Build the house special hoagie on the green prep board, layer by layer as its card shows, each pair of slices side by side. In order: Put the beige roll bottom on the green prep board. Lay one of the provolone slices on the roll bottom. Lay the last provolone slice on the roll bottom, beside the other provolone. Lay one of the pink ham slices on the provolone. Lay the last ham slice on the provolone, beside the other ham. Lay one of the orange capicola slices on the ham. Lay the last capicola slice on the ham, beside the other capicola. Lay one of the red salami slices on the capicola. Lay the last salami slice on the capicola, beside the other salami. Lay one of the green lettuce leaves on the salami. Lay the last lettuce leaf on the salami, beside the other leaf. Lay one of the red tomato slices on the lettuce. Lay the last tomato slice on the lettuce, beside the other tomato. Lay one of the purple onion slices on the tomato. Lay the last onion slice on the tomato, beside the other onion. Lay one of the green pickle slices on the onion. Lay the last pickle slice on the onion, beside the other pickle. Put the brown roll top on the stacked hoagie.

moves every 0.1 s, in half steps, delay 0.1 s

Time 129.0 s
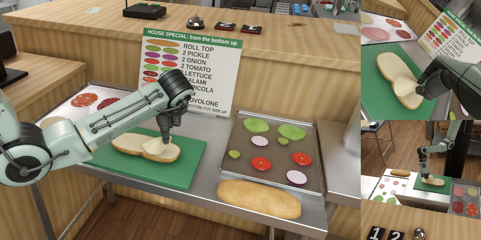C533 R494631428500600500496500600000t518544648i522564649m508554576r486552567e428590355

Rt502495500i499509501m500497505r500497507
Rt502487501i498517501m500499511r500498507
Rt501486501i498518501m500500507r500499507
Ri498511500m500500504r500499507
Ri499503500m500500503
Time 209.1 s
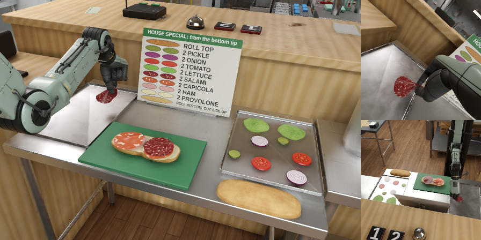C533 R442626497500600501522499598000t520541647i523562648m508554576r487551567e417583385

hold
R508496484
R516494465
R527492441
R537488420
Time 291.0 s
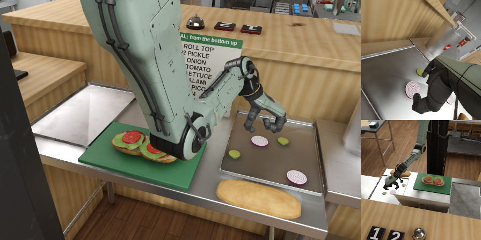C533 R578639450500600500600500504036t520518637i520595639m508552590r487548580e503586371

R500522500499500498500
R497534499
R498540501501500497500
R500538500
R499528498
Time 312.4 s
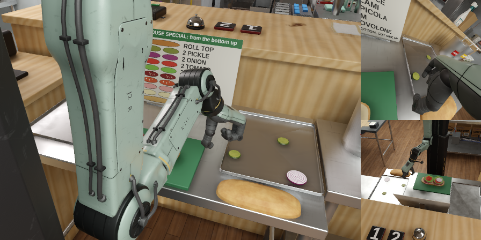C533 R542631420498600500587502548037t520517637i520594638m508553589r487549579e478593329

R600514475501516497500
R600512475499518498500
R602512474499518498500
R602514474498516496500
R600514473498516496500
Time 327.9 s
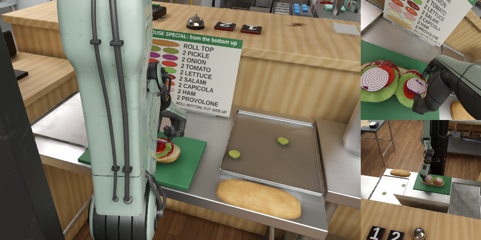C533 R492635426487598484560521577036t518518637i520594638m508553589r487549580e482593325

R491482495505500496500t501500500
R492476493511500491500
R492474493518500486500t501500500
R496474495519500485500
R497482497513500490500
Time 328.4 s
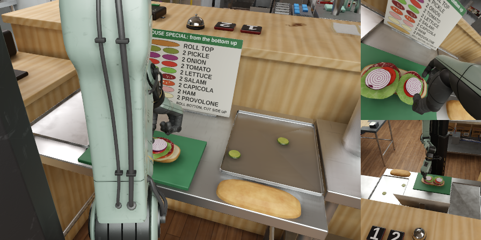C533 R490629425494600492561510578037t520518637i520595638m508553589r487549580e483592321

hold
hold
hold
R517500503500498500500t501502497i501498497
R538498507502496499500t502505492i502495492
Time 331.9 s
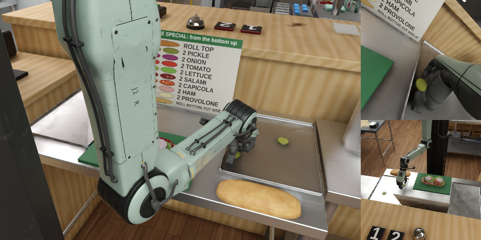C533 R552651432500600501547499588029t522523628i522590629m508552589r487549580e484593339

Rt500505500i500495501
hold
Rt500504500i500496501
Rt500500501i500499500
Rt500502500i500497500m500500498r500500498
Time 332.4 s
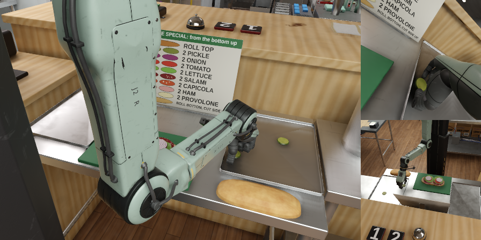C533 R552651432500600501547499588021t522528628i523584630m508552589r487549580e484593339

Rt501504499i501495499m500500496r500500496
Rt501505499
Rt500505499i500496499m500500496r500500497
Ri500496500m500500496r500500497
Rt500503500i500497500m500500496r500500497
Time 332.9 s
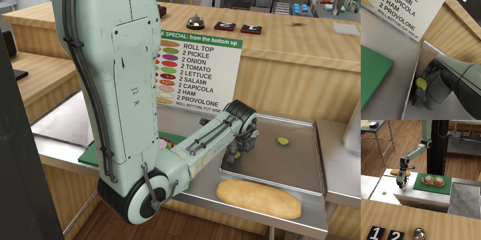C533 R552652431500600501547499588016t522532627i523581629m508553583r487549574e484593339

Rt500502500m500500496r500501497
Rt500501500i500498500m500500496r500501497
Ri500499501m500501498r500501498
Rm500500501r500501500
R500502500m500500503r500500502
R500496500t500500501i500500501m500499506r500499505
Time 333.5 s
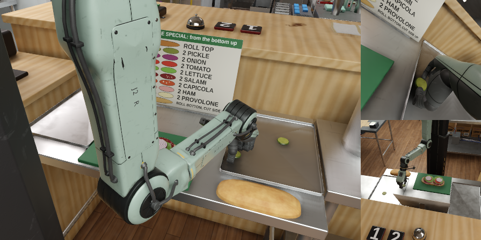C533 R552652431500600501547499588016t522532628i523581629m508553579r487550571e484593339

R500488500t500499501i500501501m500500508r500499507
R500482500m500500507r500499506
R497478499r500499504
R493472499m500500502
R486458502
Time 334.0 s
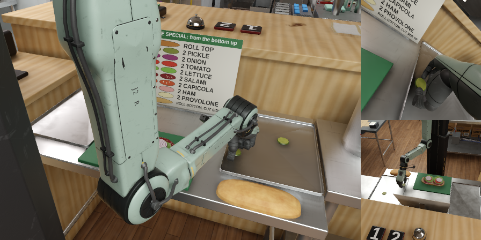C533 R552648431500600501547499588017t522531629i523582631m508552589r487549579e484593338

R479444503
R474442501t500501499
R472450502
R480470500
R492488501i500499500
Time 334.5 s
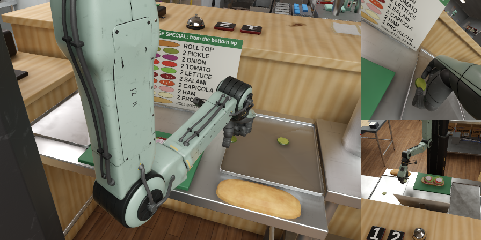C533 R546634432500600501547499588017t522531629i523582631m508552590r487548580e482593337

hold
Ri500499499
hold
R489500500i500499499
R474496501
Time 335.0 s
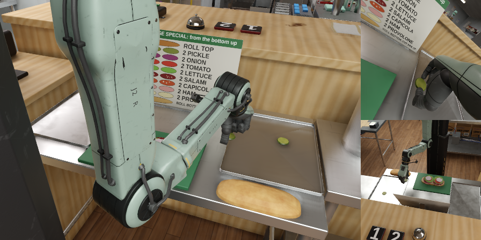C533 R545633432500600501547499588017t522531628i523582630m508552590r487548580e482593337

R452492502
R429488503
R411486503
R403482504t499501500
R401484505500498500500
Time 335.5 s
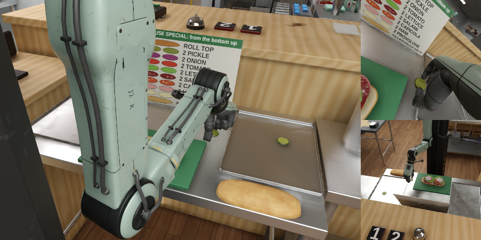C533 R527630433500600501547499588017t522531628i523582630m508552590r487548580e478593328

R401484505i500498500
R401486505t500501500
R401488505
R402490507
R402494507499500503500t501501500
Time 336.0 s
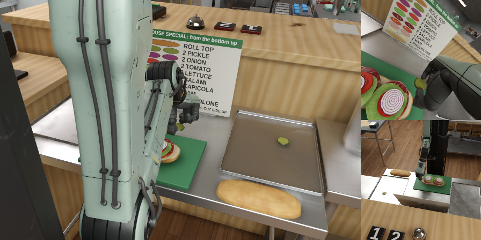C533 R502626434501600501547499588017t521531629i523581630m508552590r487548580e481592322

R404498506
R401500505i500499500
R404504506
R408510506
R429524503
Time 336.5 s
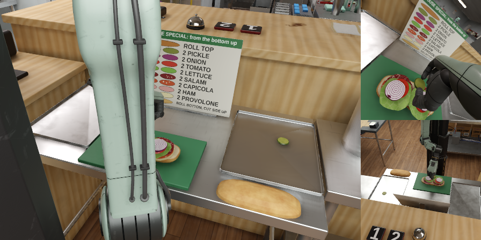C533 R475625435501600501547499588017t522531629i523581631m508552590r487548580e486593326

R460536503t500502499i499500499
R486542502
R498538501
R502526499i500499500
R502512499
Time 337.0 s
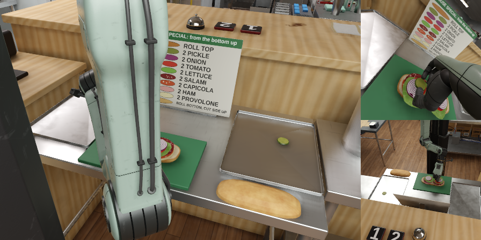C533 R465635436500600500547500588016t522532628i523582630m508552590r487548580e486593328

R500502500t500501500
hold
hold
Rt500497500i499502500
Rt500492500i499506499
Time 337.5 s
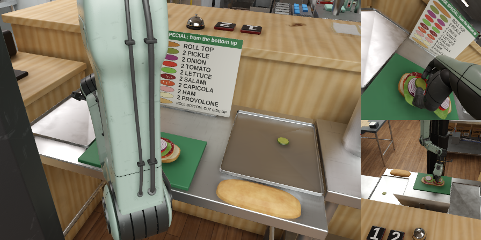C533 R465636436500600500547500588016t522532629i523582631m508552590r487548580e487593328

Rt500492500i499507499
Rt500496500i500504500
hold
Rt500501500i500499500
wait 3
R500484500t500498500i500502500
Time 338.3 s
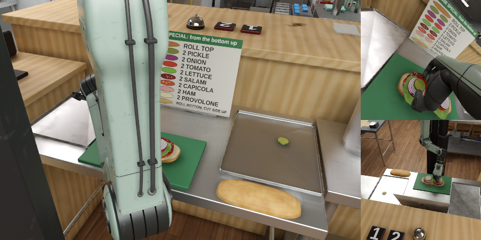C533 R465636436500600500547500588026t522525629i522588630m508552590r487548580e487593328

R504466500
R526454504
R551454506
R578470507498502501500
R596490509
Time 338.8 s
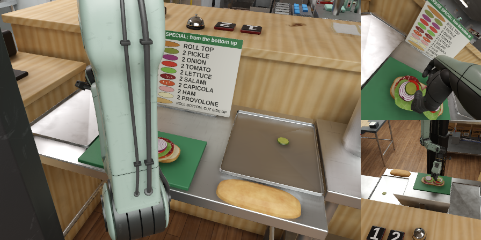C533 R471627436500600501547500588029t522523629i522590630m508552590r487548580e486593328

R602500513
R602500513502502499500
R602500511501504497500
R602504511
R602506513
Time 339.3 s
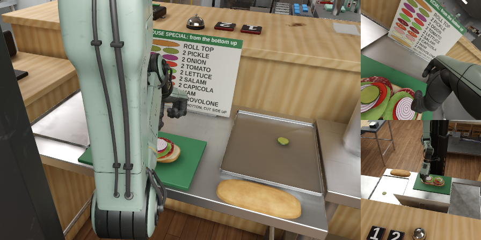C533 R501626440499600500549501587029t522523629i522590630m508552590r487548580e482593330

R604508512501502497500
R604510512
R602512513501504497500
R602514511
R602514511
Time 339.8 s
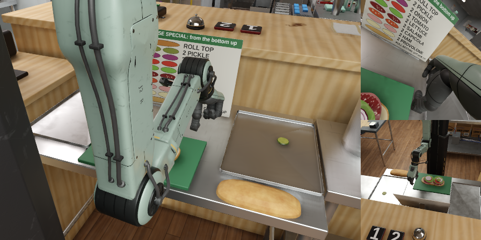C533 R527628443499600500550500587029t522523629i522590630m508552590r487548580e483593338

R602514513499502498500
R602514513
R602514511502504499500
R600514512
R600514512
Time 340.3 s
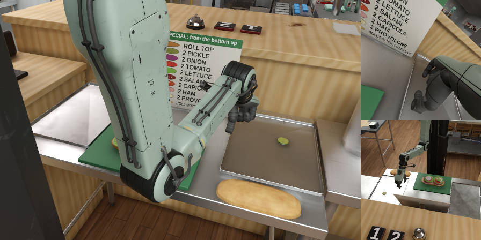C533 R555632446499600500552501586029t522523629i522590630m508552590r487548580e493592350

R602514513499502498500
R602514513499504498500
R600514512
R595514512501502497500
R588512511501502497500
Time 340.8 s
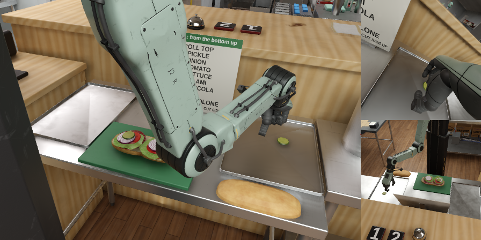C533 R583636449499600500553501585029t522523629i522590630m508552590r487548580e509587362

R568510509
R545506508
R521502504
hold
hold
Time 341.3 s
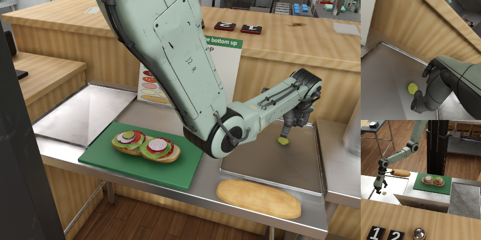C533 R599638451499600500554500584029t522523629i522590630m508552590r487548580e521581368

hold
hold
hold
R499514503
R498528501
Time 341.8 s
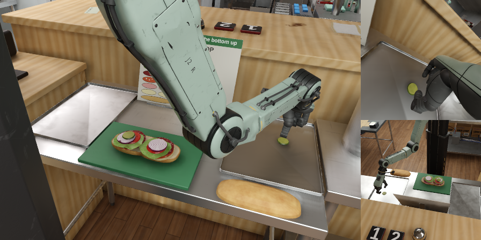C533 R599640451500600500554500584029t522523629i522590630m508552590r487548580e520581368

R497544499
R497554499502502499500
R497548499
R497534499
R500516500
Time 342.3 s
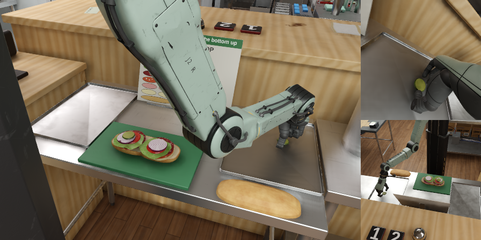C533 R598651451500600501555499584029t522523629i522590630m508552590r487548580e520581368

R500506500
hold
Rt499499500i499501501
Rt500501500i500499501
Rt500505500i500496501
R499506498
Rt500504501i500496501
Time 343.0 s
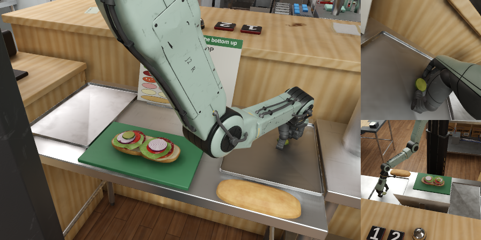C533 R599651451500600501555499584026t522524628i522588630m508552590r487548580e521581369

Rt500499500i500500501
Rt500501500i500498500m500500499r500500499
Rt500504499i500496499m500499496r500500496
Rt500505499i501495499
Rt501505499i501495499m500500496r500500496
R497506499t500505499m500500496r500500497
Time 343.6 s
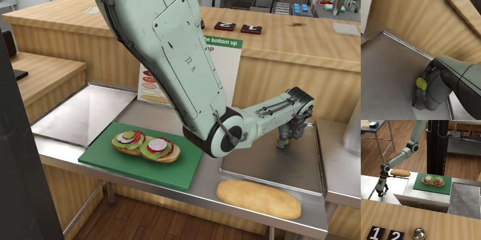C533 R599652451500600501555499584018t522530628i523582629m508552586r487548576e521581369

Ri500496500m500500496r500500497
Rt500503500m500500496r500501497
Rt500502500i500498500m500500496r500501497
Ri500498500m500501497r500501497
Rt500501500m500501499r500501499
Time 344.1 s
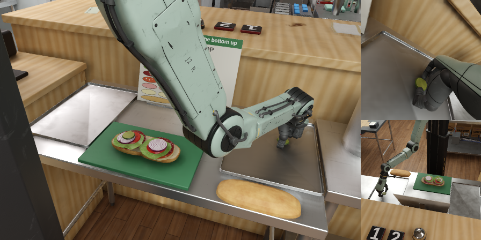C533 R599652451500600501555499584015t522532628i523580629m508552579r487549571e521581369

Ri500499500m500501501r500501501
R499500498i500499501m500500504r500500503
R499492498t500499501i500500501m500500507r500499506
R499486498i500501501m500499509r500498508
R499482498m500500507r500499506
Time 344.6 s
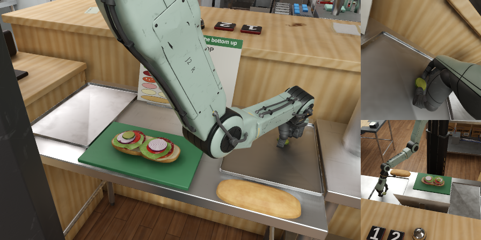C533 R598651451500600501555499584016t522532629i523581631m508553585r487549575e520581368

R496476500
R491468500
R484450498
R478436495i500499499
R475438494t500499499
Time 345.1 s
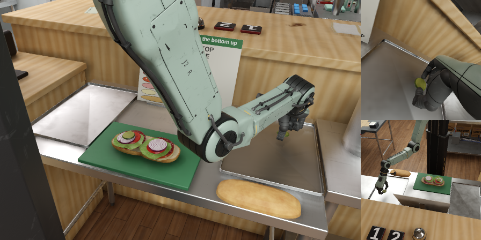C533 R596640451500600501555499584017t522531629i523582631m508553590r487548579e518582367

R475450494
R483472497
Rt500501500
hold
hold
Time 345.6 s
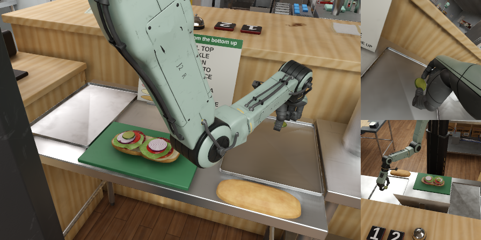C533 R591632449500600501555499584017t522531628i523582630m508553590r487548579e514584365

R483498497
R463494490i500499500
R436492485500502500500t500501500
R417490480500504500500
R405490479
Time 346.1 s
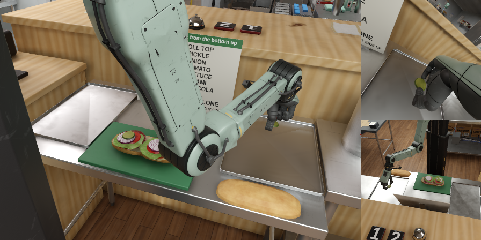C533 R581630447500600501556499583017t522531629i523582630m508553590r487548579e509587361

R400490477498504501500
R398490478498504501500
R398490478498504501500
R399490475i500499500
R397490476499502503500
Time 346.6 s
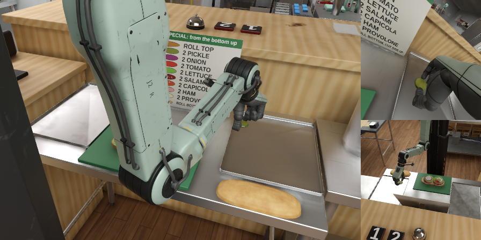C533 R554627441501600501559499581017t522531629i523582630m508553590r487548579e491592348

R398490478501504502500
R398490478499504503500
R398492478499504503500
R398494478
R397496476499502503500
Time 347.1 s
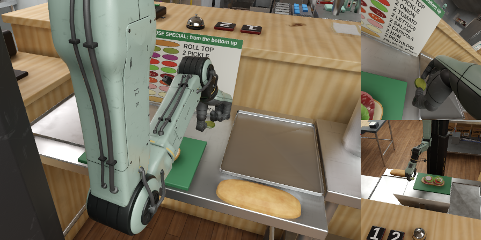C533 R526624435501600501562499579017t522531629i523581631m508553590r487548579e481593333

R398498478499504503500
R402500478
R405502479499502503500
R412512480499502503500
R422524482499502503500
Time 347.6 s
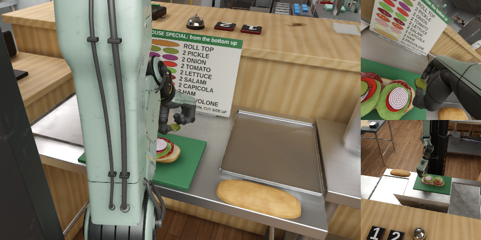C533 R499624428501600501564499577017t522531629i523581631m508553590r487548579e482592320

R449536490
R477542497t501501500
R494542501
R498536501
R500524500
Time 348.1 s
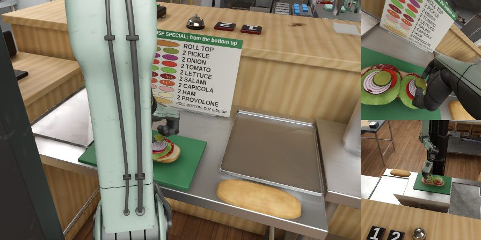C533 R490634426500600500565500576017t523531629i523581631m508553590r487548579e486591317

hold
R500500500500502500500t500502500
Rt499502500
R500500500
Rt499500499i500500499
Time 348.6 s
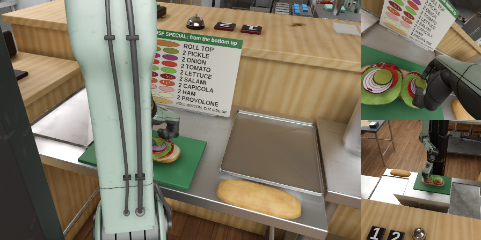C533 R489636426500600500566500576016t522532629i523581631m508553590r487548579e486591316

Rt500495499i499504499
Rt500492499i499507499
Rt500493500i499507500
Rt500497500i500503500
Rt500500501
